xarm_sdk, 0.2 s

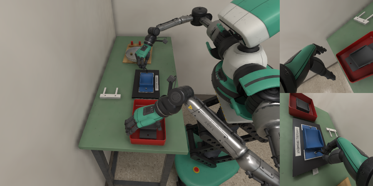R 494 -234 75, 2 7 -100, 61 79 7, 0, tips 15 38 124, 24 54 125, 6 53 126, -10 43 56, -22 41 51. L 464 278 169, 0 0 -100, -100 1 0, 96, tips 15 10 124, 21 -102 125, 4 -104 125, -12 -104 121, -28 -102 104. Base. Camera 448 622 695, 6 -70 -71, -100 -7 -2
right.set_servo_cartesian([494.5, -234.1, 75.0, 175.8, -1.4, 142.5])
right.set_gripper_position(0)
right.move_thumb(15.3, 38.2, 124.4)
right.move_index(24.2, 53.8, 125.4)
right.move_middle(5.9, 52.7, 125.6)
right.move_ring(-10.3, 43.1, 55.8)
right.move_little(-22.1, 41.4, 50.8)
left.set_servo_cartesian([463.7, 278.5, 168.6, -179.9, 0.3, -90.7])
left.set_gripper_position(850)
left.move_thumb(15.1, 9.7, 123.8)
left.move_index(21.3, -102.1, 125.5)
left.move_middle(3.7, -103.8, 125.3)
left.move_ring(-12.4, -104.2, 121.4)
left.move_little(-27.6, -101.5, 103.8)
base.move(0.0, 0.0, 0.0)

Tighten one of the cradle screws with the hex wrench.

right.set_servo_cartesian([485.2, -240.1, 74.6, 175.9, -1.4, 122.0])
right.move_thumb(16.7, 54.2, 118.6)
right.move_index(22.1, 46.8, 122.4)
right.move_middle(5.4, 44.6, 120.8)
right.move_ring(-10.4, 43.2, 55.6)
right.move_little(-21.7, 41.4, 50.8)
left.set_servo_cartesian([463.7, 278.6, 168.6, -179.8, 0.3, -90.7])
left.move_thumb(15.2, 10.6, 123.9)
left.move_index(21.3, -103.1, 125.6)
left.move_middle(3.7, -103.3, 125.5)
left.move_ring(-12.3, -103.9, 121.4)
left.move_little(-27.9, -103.1, 103.4)
base.move(0.1, 0.0, 0.0)
